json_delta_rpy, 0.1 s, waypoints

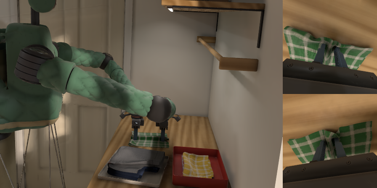R 750 163 814, 0 0 -100, -21 -98 0, 27. L 594 196 814, 0 0 -100, 21 98 0, 27. Base. Camera 250 -1641 1529, 19 95 -23, 98 -18 5

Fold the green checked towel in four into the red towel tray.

{"right": {"position": {"x": 0.0, "y": -3.0, "z": -3.7}, "rotation": {"roll": 0.0, "pitch": 0.1, "yaw": -0.2}, "grip": 0.18}, "left": {"position": {"x": -1.0, "y": -2.7, "z": -2.5}, "rotation": {"roll": 0.0, "pitch": -0.1, "yaw": -0.4}, "grip": 0.18}}
